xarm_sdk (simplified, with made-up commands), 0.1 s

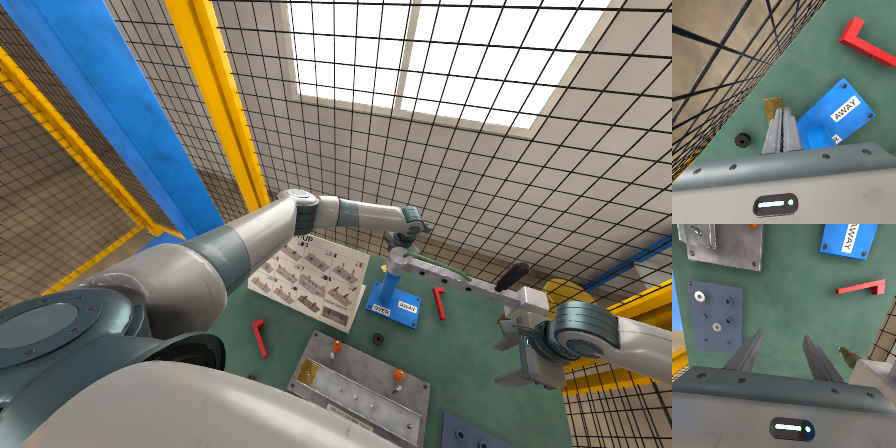R 407 -305 1012, 0 1 -100, 100 -1 0, 72. L 640 6 922, 0 0 -100, -64 -77 0, 2. Base. Camera 130 28 1667, 62 27 -73, 39 -92 0
right.set_servo_cartesian([407.2, -304.7, 1011.8, -179.9, -0.4, 89.4])
right.set_gripper_position(476)
left.set_servo_cartesian([640.5, 6.4, 922.1, -179.8, 0.0, -39.5])
left.set_gripper_position(11)
base.move(0.0, 0.0, 0.0)

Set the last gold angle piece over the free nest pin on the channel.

right.set_servo_cartesian([407.0, -304.4, 1012.0, -179.9, -0.4, 89.4])
left.set_servo_cartesian([640.3, 6.1, 992.4, -179.8, 0.0, -39.5])
left.set_gripper_position(0)
base.move(0.1, 0.1, 0.0)
